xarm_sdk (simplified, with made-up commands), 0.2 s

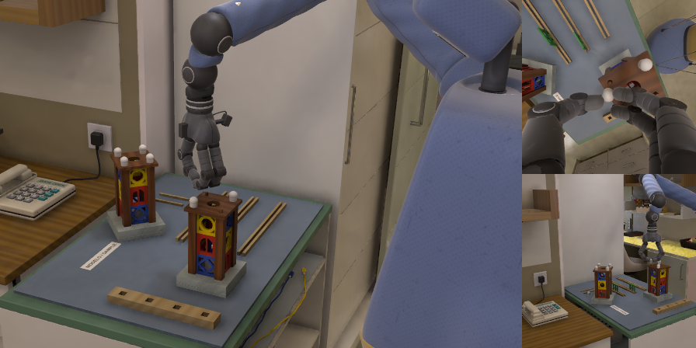R 700 -40 246, 0 0 -100, -94 33 0, 10, tips 0 -19 159, 15 14 161, -15 13 160. Base. Camera -287 1128 930, 53 -75 -39, -81 -58 4
arm.set_servo_cartesian([699.5, -40.4, 246.1, -180.0, 0.1, -109.3])
arm.set_gripper_position(57)
arm.move_thumb(0.0, -18.9, 158.9)
arm.move_index(15.2, 14.4, 160.7)
arm.move_middle(-15.2, 13.3, 160.1)
base.move(0.0, 0.0, 0.0)

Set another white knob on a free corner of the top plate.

arm.set_servo_cartesian([696.2, -45.5, 242.9, -181.4, 0.6, -109.3])
arm.set_gripper_position(45)
arm.move_thumb(0.0, -17.3, 157.7)
arm.move_index(15.2, 12.0, 159.6)
arm.move_middle(-15.2, 13.2, 159.7)
